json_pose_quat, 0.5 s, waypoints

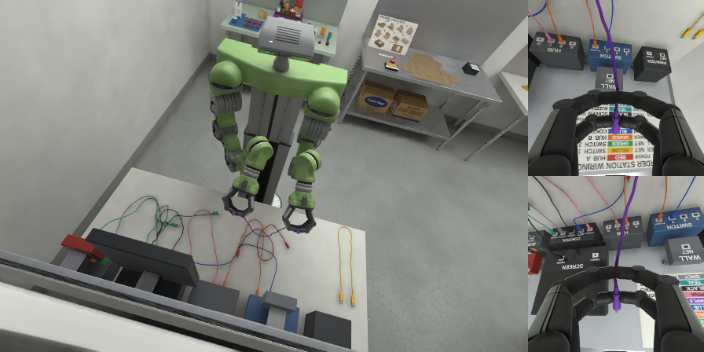R 515 -12 324, 76 -10 -64, 13 99 0, 0, tips 19 -6 131, 18 5 132, -18 11 129, -18 -10 129. L 514 217 325, 76 11 -64, -14 99 0, 0, tips 19 5 129, 18 -4 129, -18 -10 129, -18 11 129. Base. Camera 894 76 1124, -59 -3 -81, -24 96 14
{"right": {"position": [0.515, -0.012, 0.324], "rotation": [0.421, 0.062, 0.904, -0.028], "gripper": 0.000, "thumb": [0.019, -0.006, 0.131], "index": [0.018, 0.005, 0.132], "middle": [-0.018, 0.011, 0.129], "ring": [-0.018, -0.010, 0.129]}, "left": {"position": [0.514, 0.217, 0.325], "rotation": [0.423, -0.065, 0.903, 0.031], "gripper": 0.000, "thumb": [0.019, 0.005, 0.129], "index": [0.018, -0.004, 0.129], "middle": [-0.018, -0.010, 0.129], "ring": [-0.018, 0.011, 0.129]}, "base": [0.000, 0.000, 0.000]}

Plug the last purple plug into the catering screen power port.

{"right": {"thumb": [0.019, 0.017, 0.110], "index": [0.018, -0.029, 0.097], "middle": [-0.018, -0.021, 0.102], "ring": [-0.018, 0.021, 0.102]}, "left": {"thumb": [0.018, -0.015, 0.111], "index": [0.018, 0.027, 0.099], "middle": [-0.018, 0.021, 0.102], "ring": [-0.018, -0.021, 0.101]}, "base": [0.000, -0.009, 0.000]}
